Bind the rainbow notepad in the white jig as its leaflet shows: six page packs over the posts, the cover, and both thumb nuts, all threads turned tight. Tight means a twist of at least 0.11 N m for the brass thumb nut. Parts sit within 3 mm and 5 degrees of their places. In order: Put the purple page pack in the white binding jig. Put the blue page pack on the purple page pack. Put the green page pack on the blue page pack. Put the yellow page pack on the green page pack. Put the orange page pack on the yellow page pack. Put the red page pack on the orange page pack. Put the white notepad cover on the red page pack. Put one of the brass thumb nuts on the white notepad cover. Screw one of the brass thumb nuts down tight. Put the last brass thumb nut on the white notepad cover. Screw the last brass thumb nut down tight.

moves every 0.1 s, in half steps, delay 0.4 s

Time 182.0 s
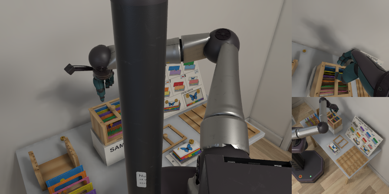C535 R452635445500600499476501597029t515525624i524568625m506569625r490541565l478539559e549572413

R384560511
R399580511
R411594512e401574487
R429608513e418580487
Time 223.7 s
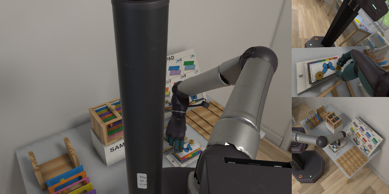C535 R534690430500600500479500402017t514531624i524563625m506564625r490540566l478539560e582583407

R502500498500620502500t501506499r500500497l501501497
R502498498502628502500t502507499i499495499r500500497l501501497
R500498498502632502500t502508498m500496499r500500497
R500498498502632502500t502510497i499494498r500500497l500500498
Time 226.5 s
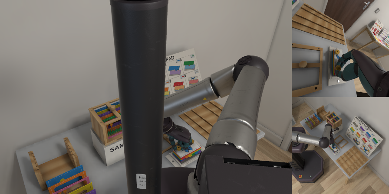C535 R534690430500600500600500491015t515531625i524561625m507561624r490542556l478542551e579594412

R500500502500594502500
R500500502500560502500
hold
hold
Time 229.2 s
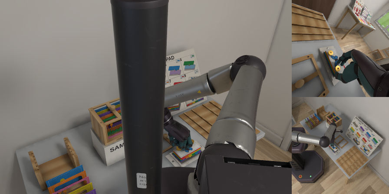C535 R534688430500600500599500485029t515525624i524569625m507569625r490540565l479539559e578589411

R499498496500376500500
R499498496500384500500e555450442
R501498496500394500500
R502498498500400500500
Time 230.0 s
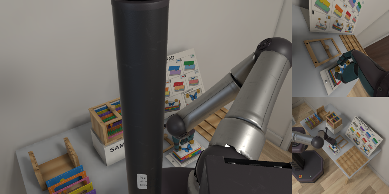C535 R534688430501600500529500596029t515525624i524569625m507569625r490540566l479539559e589572399

R504500501500394502500
R504500501500384502500
R504500499500376500500
R506500499498370500500e521538505
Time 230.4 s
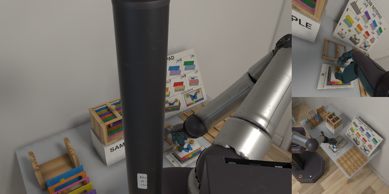C535 R534688430501600500464500593029t515525624i524569625m507569625r490540566l479539559e597565388

R504498501498366500500
R504498503498364500500
R502498502498364500500
R502498502498366500500
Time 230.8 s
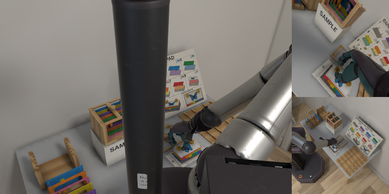C535 R534688430501600501412500548029t515525624i524569625m507569625r490540566l479539559e602568385

R500498502498366500500
R498498502498370500500
R498498502498378498500
R498500502498398498500
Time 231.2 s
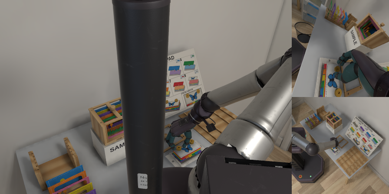C535 R534688429501600501402501479029t515525624i524569625m507569625r490540566l479539559e600575390

R498506502498422498500
R498508500498450498500
R498506500498474498500
R500502500
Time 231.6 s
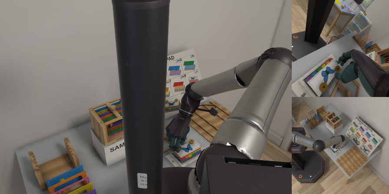C535 R535688430500600501453501412029t515525624i524569625m507569625r490540566l479539559e587582404

R500500500500498500500
hold
hold
R500500498t500505500i500495500m500495501
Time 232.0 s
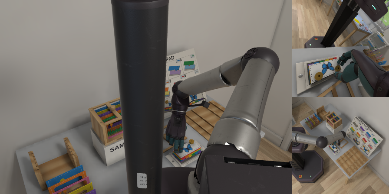C535 R534690430500600500480500402029t515525624i524569625m507569625r490540566l479539559e583583407

Rm500491501
Rt500505500i500494500m500495500
R500500498500502500500t500504500i500494500m500495500
R502502498500516500500t500504500m500499499
R502502498500534500500t500502500i499498500
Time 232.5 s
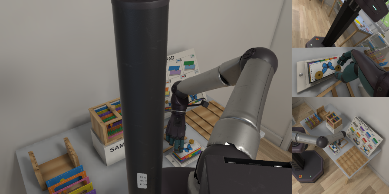C535 R534690430500600500481500402027t515525624i524568626m507568625r490540566l479539559e582583407

R502502498502560500500t500504499i499497499m499497499r500501499
R500502498502580500500t501508497i499496498m499495498r500500497l500501498
R500500498502602500500t502511496i499495498m499494498l501500497
R500500498500616502500r500500497l501500497
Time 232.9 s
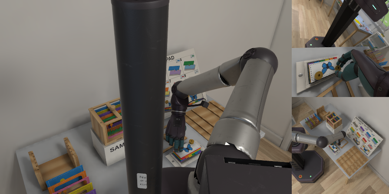C535 R534690430500600500476500403016t515530625i524562626m507562626r490540566l479539559e584583407

R502498498500626502500t502512497i499494499r500500497l501501497
R502498498500630502500t501511497r500500497l501500498
R502498498502630502500r500500497l500500498
R500500498502630502500r500500497l500500498
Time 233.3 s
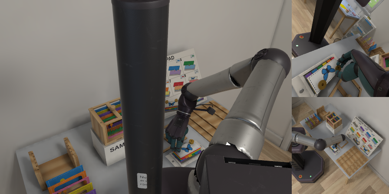C535 R534690430501600500440501420015t515531624i524561625m506560625r490540564l479539557e590582402

R500500498502630502500
R500498498502630502500
R500498498502626500500i499495498r500501498l500501499
R502500498500620500500e477478509
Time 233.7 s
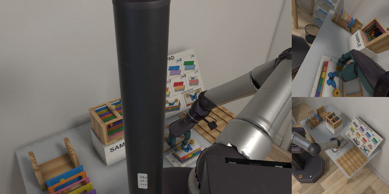C535 R534690430501600500401501483014t515531624i524560626m506560625r490540560l479539554e601576391

R500500498500610500500
R502500498502602500500t502511497r499501499l500501499
R502498498502596498500
R500498498502594498500e464524549
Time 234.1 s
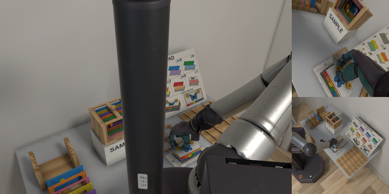C535 R534690430500600500418500557014t514531624i524560626m506560625r491540558l479540553e602569385

R500500498500592498500r500502499
R499500496500592498500e461538556
R500500498500592498500
R498498498500596498500
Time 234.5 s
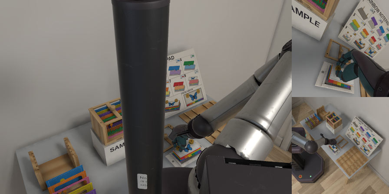C535 R534690430499600500474500597014t515531624i524561625m506560625r490541557l478541551e596569391

R498498498500606498500e447552557
R498498498500616498500
R500500498500624500500
R500500498500624500500e463564539
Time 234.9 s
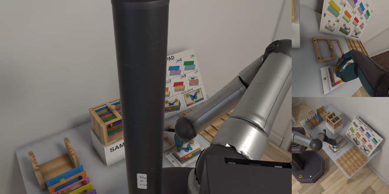C535 R534690430499600500529500596014t515531624i524560625m506560625r490543556l478541551e589576400

R500500498500612500500
R498500498498592498500
R498498498500558498500
R498498500500528500500
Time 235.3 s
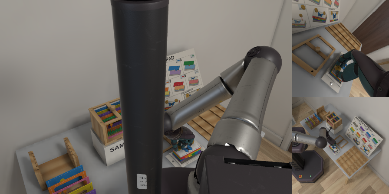C535 R534690430500600500578500563014t515531624i524560625m506560625r490543556l478541551e583583407

hold
hold
hold
Rt502509498i499496499m500497499
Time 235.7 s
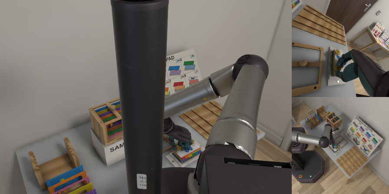C535 R534690430501600500599499510014t514531624i524560625m506560625r490543556l478541551e579591411

Rt501503500i500499500m500499500
Rt500499500i500501500m500501500
Rt500497500i500503500m500503500
Rt500495500i500505500m500505500
R502500498t501494500i500507500m500508500r500498504l500499502
Rt501497500m500506500r500499504l500498505
Rm500503500r500498507l500499504
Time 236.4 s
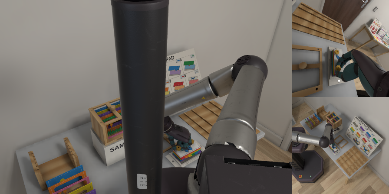C535 R534690430500600500600500507018t514529624i524562626m506562625r490543556l478541551e579591411

R500498498500498500500
R500490498500484500500r500500503l501500502
R500482498500466500500r500500502
R502484498500446500500r500500502l500500502e514468486
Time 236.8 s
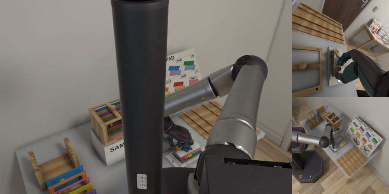C535 R534690430500600500600500507029t515525624i524569626m506569625r490541559l478540555e579591411

R502490498500430500500l500500502e518468484
R502496498500412500500r500500502e525464477
R502498498500400500500
R502498498500394500500l500499501
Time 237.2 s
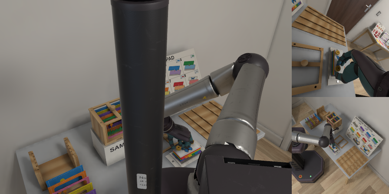C535 R534689430500600500598500519029t515525624i524569626m506569625r490541564l479540557e579589411

R501498496500396500500e544452454
R499498496500404500500
R499498496500412500500
R500498498502422500500l501500500e540466454
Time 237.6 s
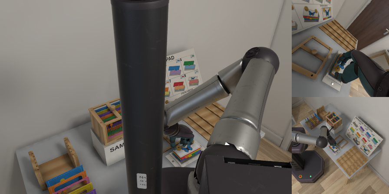C535 R534688430500600500576500565029t515525624i524569626m506569625r490540566l478540559e583583407

R502500498500430500500
R502510498500440502500
R502516500500450502500
R502516498500468502500
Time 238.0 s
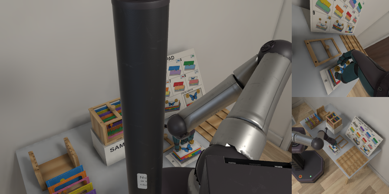C535 R534688430501600500523500597029t515525624i524569626m506569625r490540566l478539559e591573398

hold
hold
hold
R500500498t500505500i500494500m501495500
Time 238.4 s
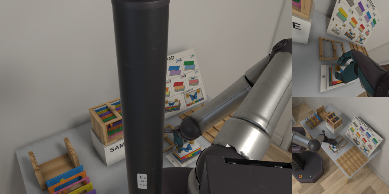C535 R534690430501600500492500600029t515525624i524569626m506569625r490541566l479539559e596572393

R497500496
Ri500494500m500495500e506508499
R498500498500502500500t500504500i500495500m500494500
R500502498500516500500
R500506498500530500500t500504500m500500499
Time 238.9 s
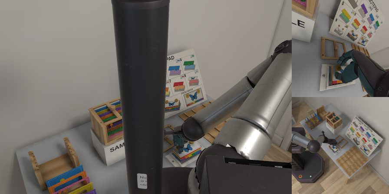C535 R534691430500600500490500600027t515526624i524568626m506568626r490541566l479539559e596572393

R499506496500542500500t500503499i499498499m500498499r500500499
R501506496500546500500t502509497i499496498m499495497r500500497l500501498
R502506498500548500500t504513496i498493498m499491497l500500497e480534531
R502504498500550500500r500500497
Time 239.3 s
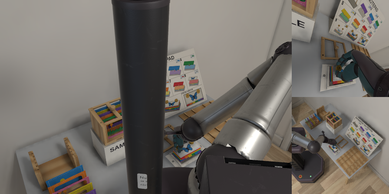C535 R534691430500600500495500600016t515530625i524561626m507562626r490541566l479539559e596574394

R502504498500550500500i499493498r500500497l501500498
R500504498500550498500r500500497l501501498e476534531
R501504496500548498500
R499504496500548498500r500500497l500500498
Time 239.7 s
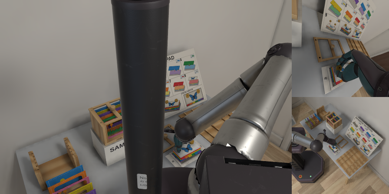C535 R534691430500600500521500598014t513532624i524560625m506562625r490540564l479539557e593578399

R501504496500548500500
R499504496500550500500t506513496i498494498r500501497l500500498
R501504496500550500500e483534520
R499504496500550500500
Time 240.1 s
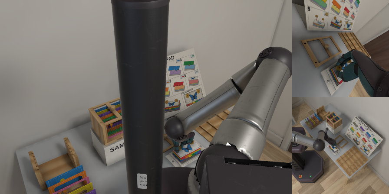C535 R534691430500600500548500588014t513532624i524559625m506562625r490540561l479540555e589582403

R501504496500548500500r499501498l500501499
R501504496500548500500
R501504496500548500500
R501504496500550500500r500501499l500501499
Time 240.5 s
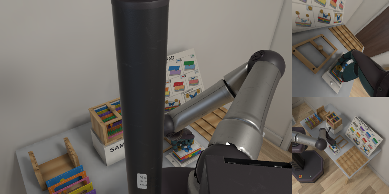C535 R534691430500600500571500571014t514532624i524560625m506562625r490541558l479540553e586587406

R501504494498550500500e486534514
R501504494498550500500
R501504494498550500500
R501504496500546500500
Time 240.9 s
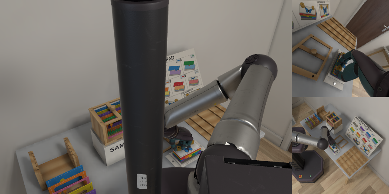C535 R534691430500600501586500551014t516532624i524559625m506562625r490542556l478541552e584590408

R499504496500532500500t502512496
R499504496500518500500
hold
hold
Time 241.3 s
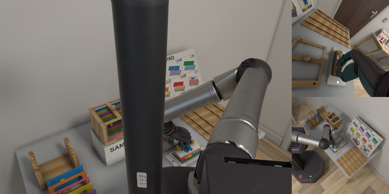C535 R534691430500600500597500524013t516532624i524559625m506562625r490543556l478542551e582594410

hold
R499498494t501506498i499498499m500496499
R501492494t501500500i500499500m500499500
R501490496t500498500i500502500m500502500
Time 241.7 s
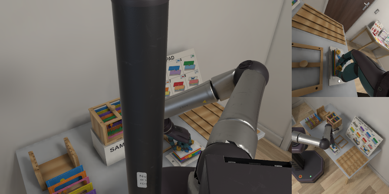C535 R534691430501600501599499510014t515532624i524559625m506562625r490543556l478542551e581596411

R502490498500498500500t500496500i500504500m500504500
R500488498500484500500t500494500i500509500m500506499r500499502l500499501e507492495
R500484498500466500500t500494500i500509500m500505500r500497503l501497503e513482490
R502486500500438500500t500498500i500506500r500498506l501498505
R502490500500414500500i500502500r500499504l500499503
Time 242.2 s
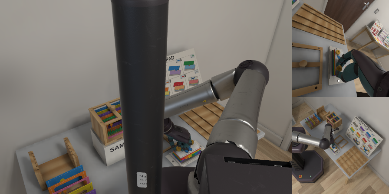C535 R534691430501600500599499510016t515530624i524559625m506563626r490543556l478542551e581595411

R502496498500392500500t500501501r500500503l500500502e534444467
R500498498500378500500r500500502l500500502
R501498496500376500500r500500502e559440442
R501498496500382500500r500500502l501500502
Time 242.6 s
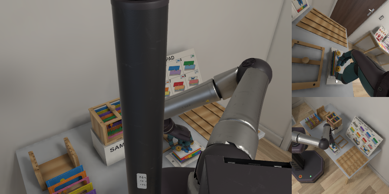C535 R534688430500600500596500527030t515524624i524569625m506569625r490540559l479539554e582592410

R501498496500396500500r500500502l501500502
R499500496500410502500r500500502e547458441
R500510498500428502500r500500502l500500502
R502518498500444502500l500500501
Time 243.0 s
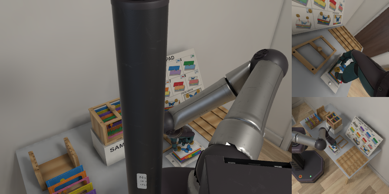C535 R534688430501600500558500582029t515525625i524569625m506569625r490540563l478539557e589582403

R502516500500466502500
hold
R500502498
hold
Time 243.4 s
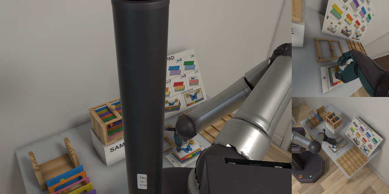C535 R534689429501600500505500600029t515525625i524569625m506569625r490540565l479539559e597574393

R500500498502500500500
hold
hold
hold
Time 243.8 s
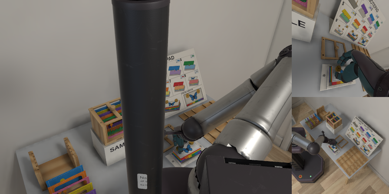C535 R534691429500600500490500599029t515525625i524569625m506569625r490540566l479539560e599575391

R499500496t500506500i500490500m500495500
R499500492
Rt500506500i500495500m500495500
R499500496500502500500t501506500i500498500m500495500
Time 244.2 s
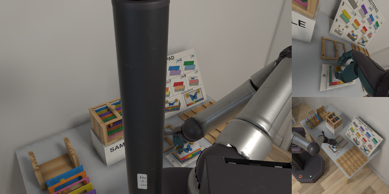C535 R534691430500600501490499599029t515525625i524569625m506569625r490540566l479539560e599575391

R500504498500516500500t501503499m500499499
R500506498500532500500t501507498i499494499m500498499r500500499l500500499e493526521
R500506498500542500500t502513496i498492498m500496498r500500497l501500497
R500506498500548500500t503515495i498492497m500495498
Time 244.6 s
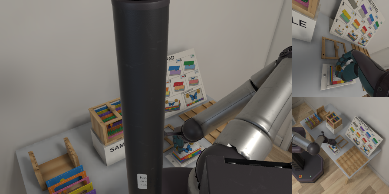C535 R534691429500600501490499600017t514530625i524562626m506563625r490540566l479539560e599575391

R500504498500548500500i498491497m500494498r500500497l501501497
R502504498500548500500t505514496r500500497l501500497e478536531
R502504498500548500500m500493498
R502504498500550498500t507513497r500500497l500500498
